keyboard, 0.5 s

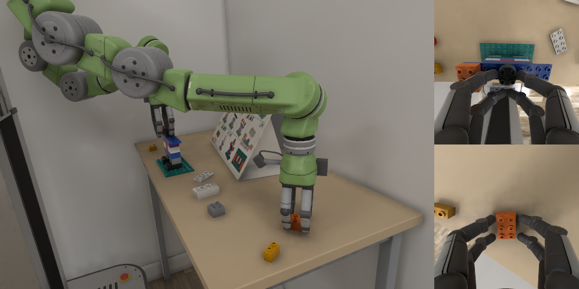R 143 342 522, 0 100 1, 36 -1 93, 37, tips 18 -25 146, 18 28 146, -18 26 146, -18 -28 146. L -193 235 910, 0 100 0, 39 0 -92, 30, tips 18 24 146, 18 -22 146, -18 -7 146, -18 8 146. Base. Camera 363, -2 31 95, 100 8 0

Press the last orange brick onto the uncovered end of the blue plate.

R> x11 thumb 0 3 0 index 0 -3 0 middle 0 -4 0 ring 0 4 0 L> a3 r23 w2 q2 z28 thumb 0 15 1 index 0 -13 1 middle 0 -27 1 ring 0 24 0
